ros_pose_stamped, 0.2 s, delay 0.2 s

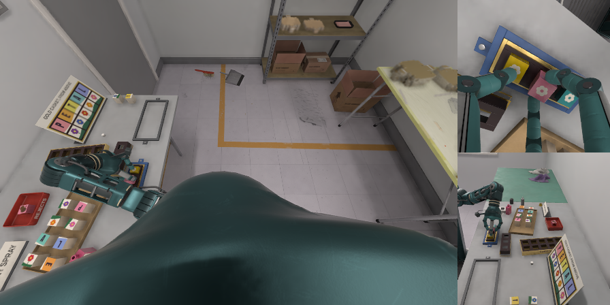R 361 386 52, -3 -14 -99, -99 13 2, 42, tips 0 -35 153, 23 13 154, -23 13 154. Base. Camera 92 -9 678, 45 -6 -89, -14 -99 0
pose: {position: {x: 0.3614, y: 0.3857, z: 0.0517}, orientation: {x: 0.658, y: -0.750, z: 0.041, w: 0.058}}
gripper: {position: 0.0421}
thumb: {thumb_x: 0.0000, thumb_y: -0.0348, thumb_z: 0.1526}
index: {index_x: 0.0231, index_y: 0.0134, index_z: 0.1538}
middle: {middle_x: -0.0230, middle_y: 0.0133, middle_z: 0.1539}
base: {forward: 0.0000, left: 0.0000, turn_left: 0.000}

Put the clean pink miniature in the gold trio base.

pose: {position: {x: 0.3579, y: 0.3833, z: 0.0478}, orientation: {x: 0.655, y: -0.754, z: 0.052, w: -0.025}}
gripper: {position: 0.0275}
thumb: {thumb_x: 0.0000, thumb_y: -0.0355, thumb_z: 0.1525}
index: {index_x: 0.0200, index_y: 0.0119, index_z: 0.1530}
middle: {middle_x: -0.0196, middle_y: 0.0114, middle_z: 0.1526}
